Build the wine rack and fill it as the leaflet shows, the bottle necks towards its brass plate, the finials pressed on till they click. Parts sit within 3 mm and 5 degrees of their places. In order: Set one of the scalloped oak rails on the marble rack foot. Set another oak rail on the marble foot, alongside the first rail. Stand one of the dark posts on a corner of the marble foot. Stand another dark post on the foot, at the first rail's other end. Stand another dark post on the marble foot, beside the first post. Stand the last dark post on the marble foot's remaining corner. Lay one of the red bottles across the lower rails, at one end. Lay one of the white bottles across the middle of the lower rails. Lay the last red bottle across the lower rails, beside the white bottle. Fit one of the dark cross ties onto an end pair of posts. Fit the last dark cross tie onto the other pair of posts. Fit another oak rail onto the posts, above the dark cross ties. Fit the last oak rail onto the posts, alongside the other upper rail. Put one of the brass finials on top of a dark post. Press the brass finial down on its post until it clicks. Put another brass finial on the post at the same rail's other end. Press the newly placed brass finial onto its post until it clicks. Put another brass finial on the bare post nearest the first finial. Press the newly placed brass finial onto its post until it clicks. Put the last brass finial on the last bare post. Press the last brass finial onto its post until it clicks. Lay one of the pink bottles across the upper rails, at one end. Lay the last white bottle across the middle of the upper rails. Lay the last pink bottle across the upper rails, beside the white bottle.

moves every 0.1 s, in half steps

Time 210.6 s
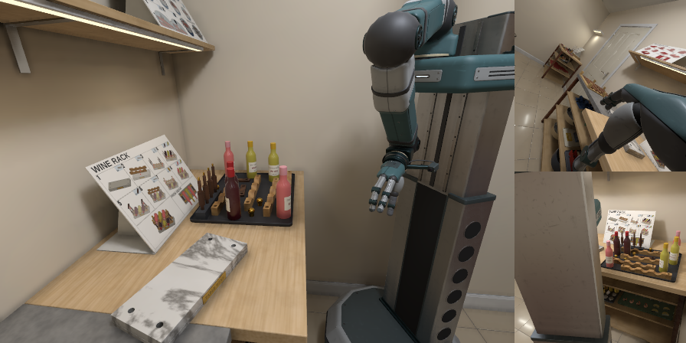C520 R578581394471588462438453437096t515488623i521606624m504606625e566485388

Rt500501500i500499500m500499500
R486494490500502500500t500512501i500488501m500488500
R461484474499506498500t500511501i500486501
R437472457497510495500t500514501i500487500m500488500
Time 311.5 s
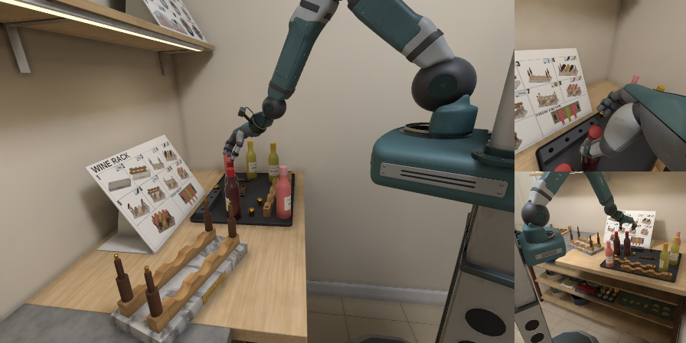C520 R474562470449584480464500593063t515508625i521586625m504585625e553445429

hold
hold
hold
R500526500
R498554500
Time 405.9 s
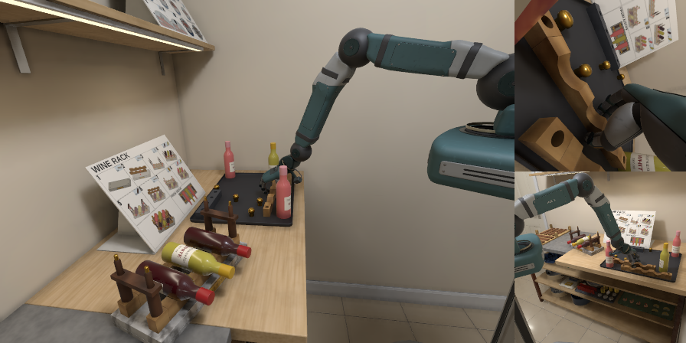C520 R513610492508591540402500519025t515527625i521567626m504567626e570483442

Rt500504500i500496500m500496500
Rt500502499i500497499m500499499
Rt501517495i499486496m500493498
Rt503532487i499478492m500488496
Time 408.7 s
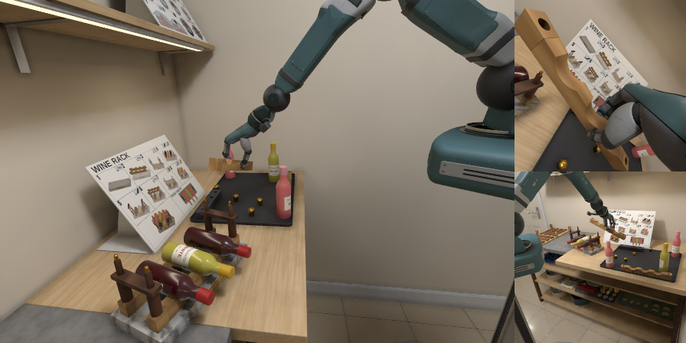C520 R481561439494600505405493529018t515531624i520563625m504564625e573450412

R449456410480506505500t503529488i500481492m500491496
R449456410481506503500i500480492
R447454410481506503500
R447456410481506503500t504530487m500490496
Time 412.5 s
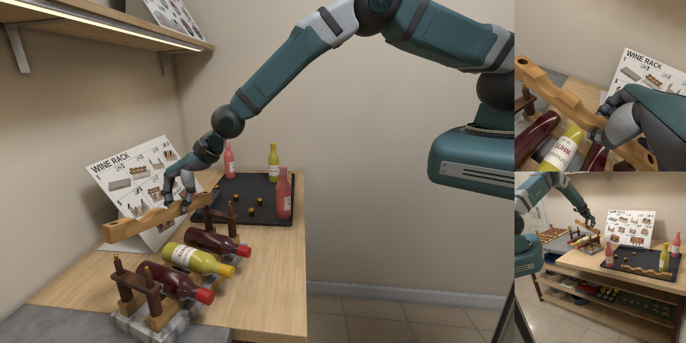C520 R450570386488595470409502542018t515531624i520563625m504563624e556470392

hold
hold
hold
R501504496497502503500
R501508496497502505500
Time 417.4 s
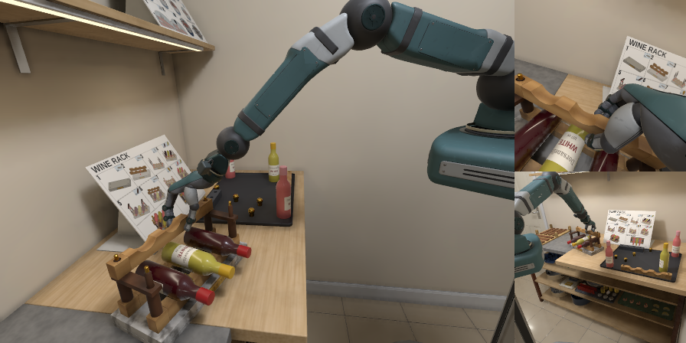C520 R450580385483593467411500546035t515522624i521571625m504572626e554476391

R501442502
R506416510502500500500
R515410522504498499500
R531434547511494499500
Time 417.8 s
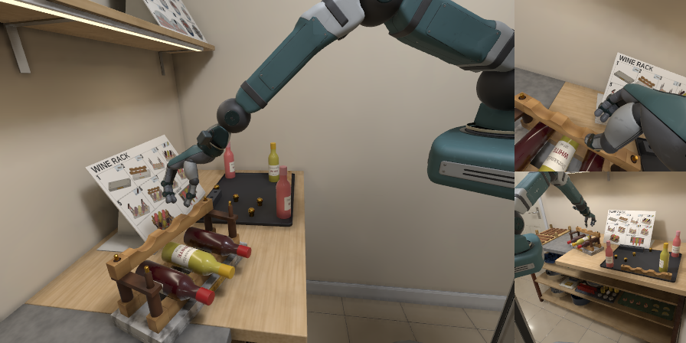C520 R452563389483594469411498545035t515522624i521572625m504572626e559466392

R546468572517492498500
R553498584519492499500
R556516589521492497500
R556526589521492497500
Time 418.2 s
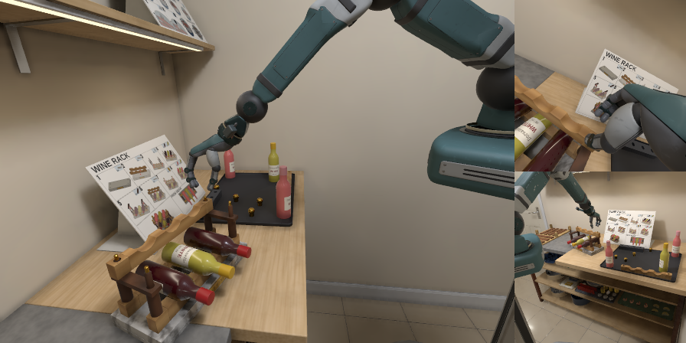C520 R463563407485597482408493539035t515522624i521572625m504572626e564457398

R556526589521492497500
R558526589520492495500
R558524589520494495500
R555526591520494495500
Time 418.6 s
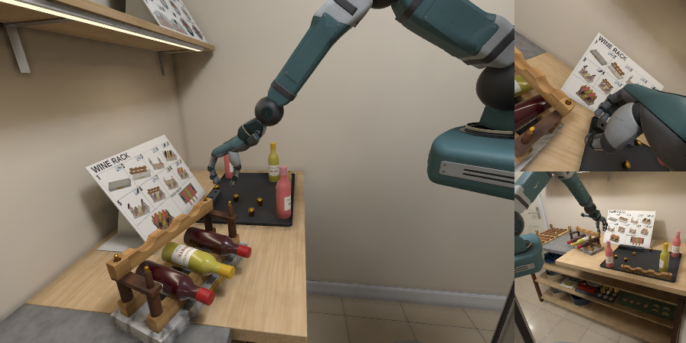C520 R475569425488599496406490533035t515522624i521572625m504572626e567455405

R555526591520494495500
R557526591520494493500
R557526591520494493500
R557526591520494493500
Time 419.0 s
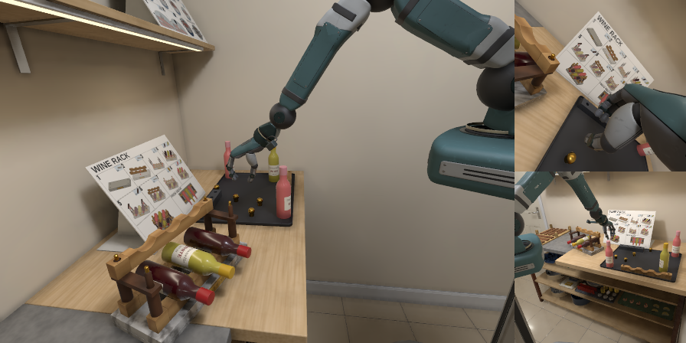C520 R487574444493599511404490527035t515522624i521572625m504572626e570455413

R557526591518496492500
R557526591519496490500
R557526591519496490500
R557526591519496490500
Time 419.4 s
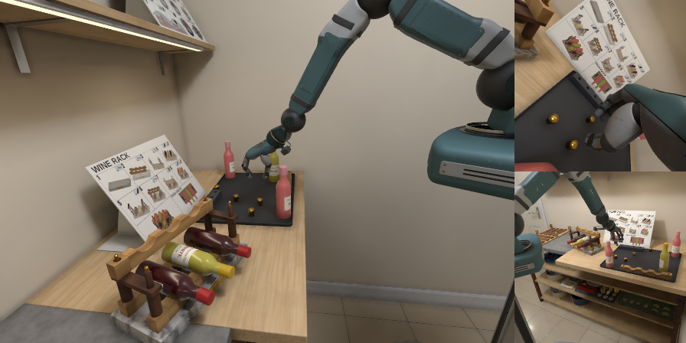C520 R499580463499597524403493523035t515522624i521572625m504572626e572457422

R557526591519496490500
R557526591518496488500
R557526591518496488500
R557528591518496488500
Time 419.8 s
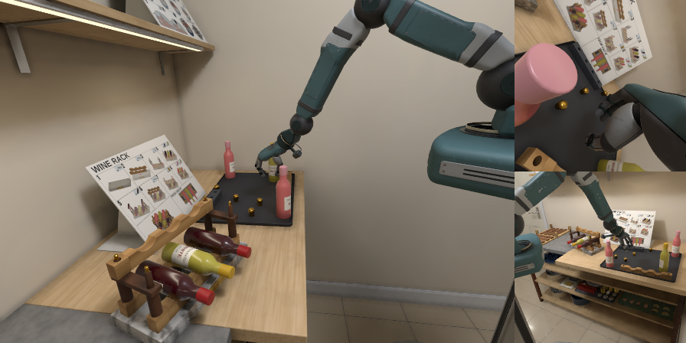C520 R511585482506593536402498519035t515522624i521572625m504572626e575461431

R557526591518496488500
R559526592518496486500
R557526591516494486500
R556526589516494486500
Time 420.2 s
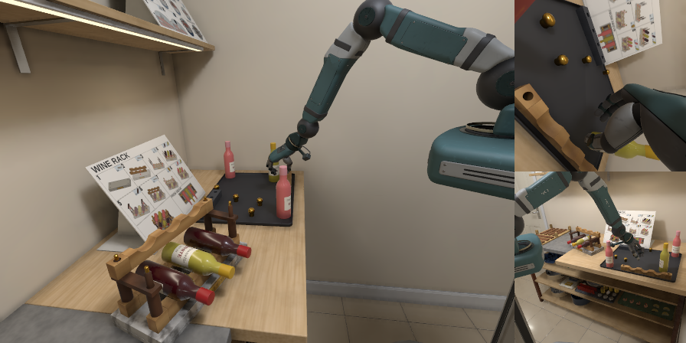C520 R523591501513587547401506516035t515522624i521572625m504572626e579466441

R553524582514496487500
R545520567511496490500
R533514550508498492500
R518506527505498495500
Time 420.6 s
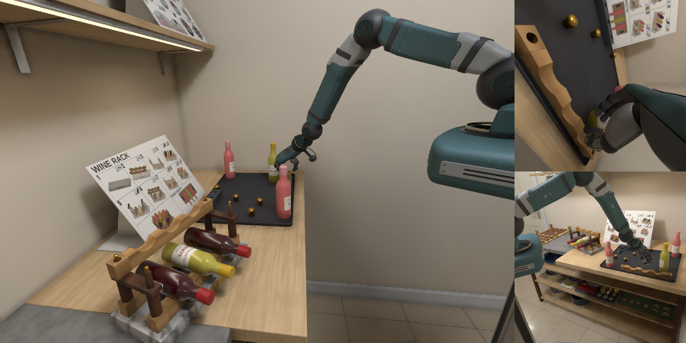C520 R531594514518583553402512514035t515522624i521572625m504572626e582471448

R508502510
hold
hold
R500520500
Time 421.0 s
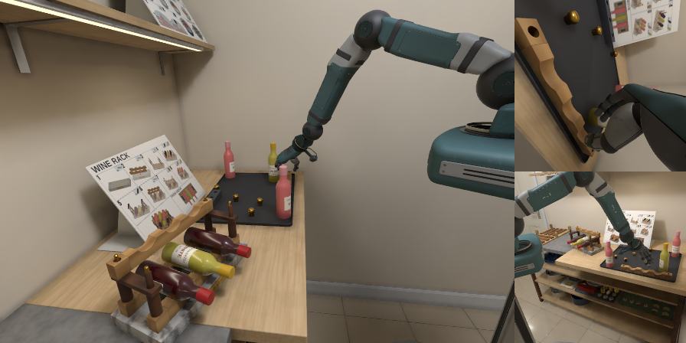C520 R532595514518582554402513514035t515522624i521572625m504572626e582472448

R500542502
R500556502
R500558500
R500548498
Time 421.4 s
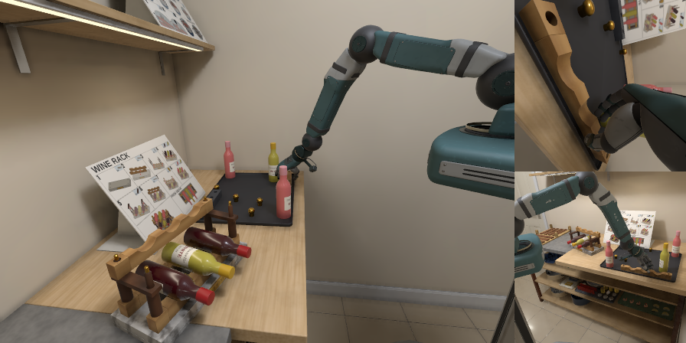C520 R532606514518582554402513514035t515522624i521572625m504572626e580480451

R500534498
R498518500
hold
hold
hold
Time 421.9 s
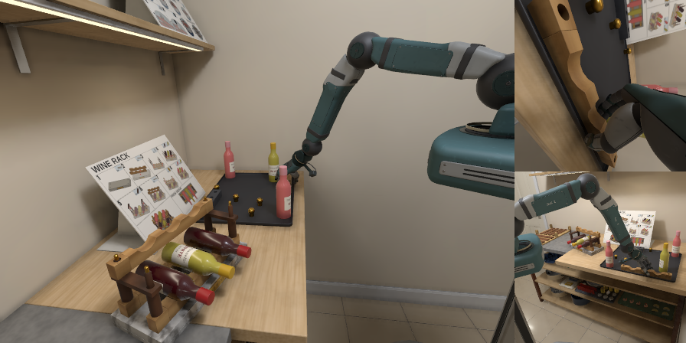C520 R532610514518582554402512514035t515522624i521572625m504572626e579484452

Rt500511500i500489500m500489499
Rt501509499i500494499m500496499
Rt502522494i500485496m500492497
Rt504534486i499480492m500490496
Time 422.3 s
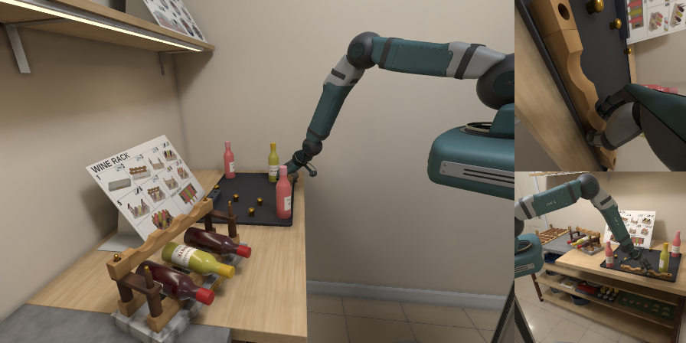C520 R532610514518582554402513514020t515528624i521563624m504564624e579484452

Rt505537483i499478491m500489496
Rt505538483i499478491m500490497
Rm501490496
hold
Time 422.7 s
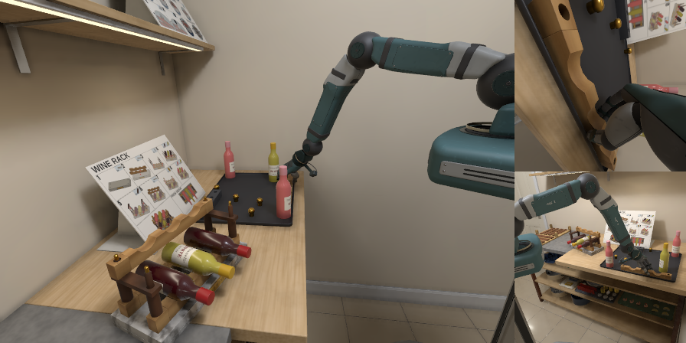C520 R532610514518582554402513514018t515529624i519562624m504562624e580484452

hold
R496470501t505536483m500491496
R496440501t504535484i501480492
R498420500
